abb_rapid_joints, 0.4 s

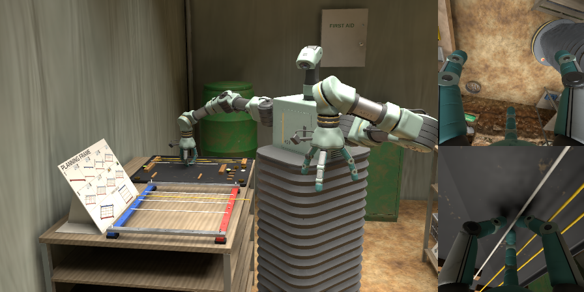R joints 74 100 -113 52 -81 73 -123, 125 -806 25, 0 0 -100, -68 -73 0, 17, tips 0 -17 147, 14 8 146, -14 8 146. L joints 119 72 -91 107 -132 147 -111, 383 415 328, 0 0 -100, 0 -100 0, 142, tips 0 82 147, 71 -41 147, -71 -41 147. Torso joints 357. Base. Camera 1301 1243 743, -54 -80 -26, -83 56 -2
T_ROB_R: MoveAbsJ [73.5,99.9,-112.9,51.9,-81.4,73.3,-123.3], vmax, fine, tool0;
T_ROB_R: g_MoveTo 17.3;
T_ROB_R: Set_thumb [0.0,-16.7,146.7];
T_ROB_R: Set_index [14.4,8.4,146.3];
T_ROB_R: Set_middle [-14.4,8.2,146.1];
T_ROB_L: MoveAbsJ [119.1,71.6,-90.9,107.2,-132.1,147.5,-110.7], vmax, fine, tool0;
T_ROB_L: g_MoveTo 142.1;
T_ROB_L: Set_thumb [0.0,82.0,146.6];
T_ROB_L: Set_index [71.1,-41.1,146.5];
T_ROB_L: Set_middle [-71.1,-41.0,146.5];
Set_torso [356.6];
Set_base [0.0,0.0,0.0];

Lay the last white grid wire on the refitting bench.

T_ROB_R: g_MoveTo 4.3;
T_ROB_R: Set_thumb [0.0,-8.6,146.8];
T_ROB_R: Set_index [8.4,5.3,146.5];
T_ROB_R: Set_middle [-8.7,5.4,146.3];
Set_base [0.1,0.0,0.0];
